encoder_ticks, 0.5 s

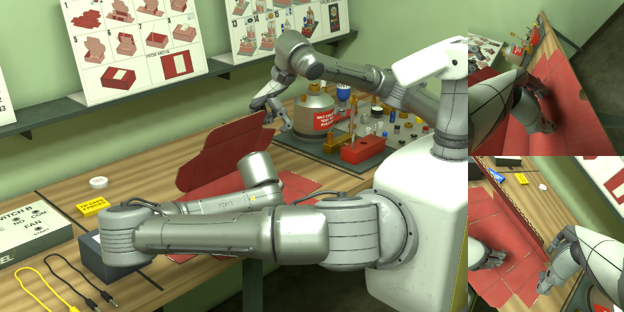R joints 75 49 -46 115 78 -100 55, 601 -119 974, -25 -11 -96, 90 34 -28, 27, tips 15 20 122, 17 80 123, 7 47 81, -11 43 71. L joints 69 50 -81 136 30 -58 31, 525 3 820, 42 4 -91, -24 97 -7, 60, tips 12 -12 134, 25 -89 135, 6 -89 135, -11 -89 131. Torso joints 562. Base. Camera -380 876 1573, 68 -59 -43, -66 -75 -2
2906,2611,1525,3357,2941,911,2672,27,15,20,122,17,80,123,7,47,81,-11,43,71,2832,2620,1126,3595,2392,1390,2405,60,12,-12,134,25,-89,135,6,-89,135,-11,-89,131,562,0,0,2048

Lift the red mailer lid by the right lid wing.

2852,2652,1557,3468,2972,941,2628,26,14,21,122,16,80,123,7,47,81,-10,43,71,2805,2619,1124,3577,2368,1415,2402,45,13,-22,134,25,-88,136,6,-89,135,-11,-89,131,561,0,0,2048
